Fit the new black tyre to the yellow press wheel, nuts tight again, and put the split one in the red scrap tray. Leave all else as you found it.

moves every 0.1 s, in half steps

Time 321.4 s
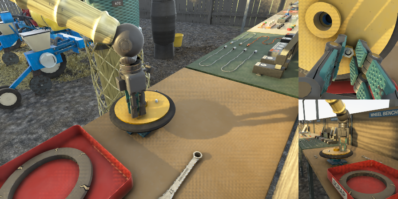C534 R488590369500600500544500410026e383474384

hold
R501498502500490500500
R502498499500454500500e500502500
R502500499500416500500e496508499
R500500500500400500500e496510499
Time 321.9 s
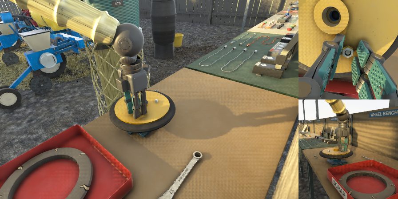C534 R488590369500600500570500429024e383475384

R500500500500398500500e496508499
R501500502500398500500
R501498502500398500500e496508499
R502498499500396500500
R500500500500398500500e498504501
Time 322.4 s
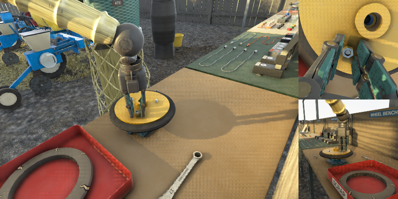C534 R488590369500600500599500517024e382476384

R500500500500398500500e494508500
R501500502500398500500
R500498500500398500500e500502500
R501502502500398500500e500508500
R501500502500396500500e494510500
